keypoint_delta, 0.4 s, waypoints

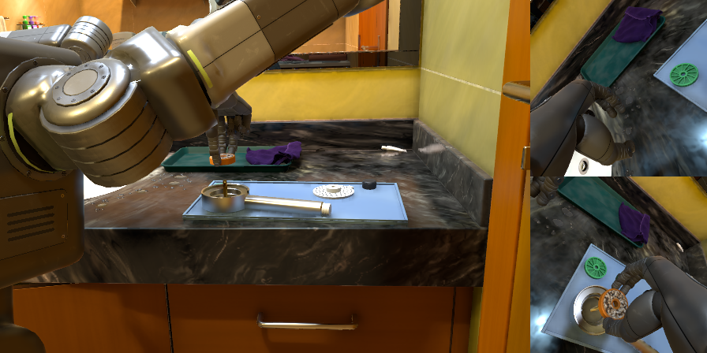R -88 213 906, 0 100 0, 24 0 97, 41, tips 15 18 124, 24 74 125, 6 74 125, -10 42 56, -22 42 51. L -255 199 991, 0 100 0, -40 0 -92, 44, tips 15 -18 125, 23 -76 126, 6 -76 125, -10 -40 66, -22 -39 60. Base. Camera 322, -1 27 96, 100 4 0

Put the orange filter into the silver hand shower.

R502512504504500514496500486t502514497i499493499m500493499r500499501l500500500 L500500500498500496502500504t500500500i500500500m500500500r500500500l501500500 B500500500
